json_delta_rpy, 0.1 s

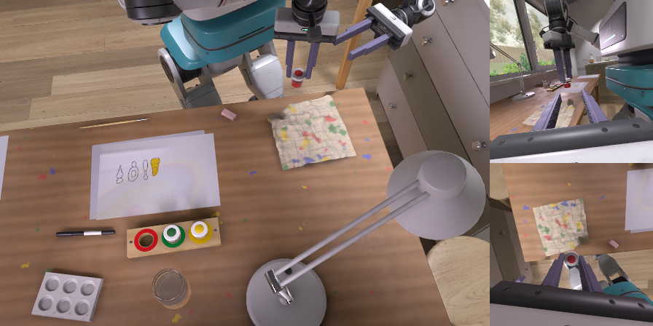R 339 8 909, 0 1 -100, -62 -79 -1, 35. L 319 172 884, 1 -100 0, -100 -1 0, 51. Base. Camera 824 -432 1629, -41 24 -88, 52 85 -1

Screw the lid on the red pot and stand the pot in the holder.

{"right": {"position": {"x": 4.8, "y": -22.6, "z": -3.0}, "rotation": {"roll": -0.1, "pitch": -0.3, "yaw": 3.5}, "grip": 0.19}, "left": {"position": {"x": 0.0, "y": 11.1, "z": -0.3}}}
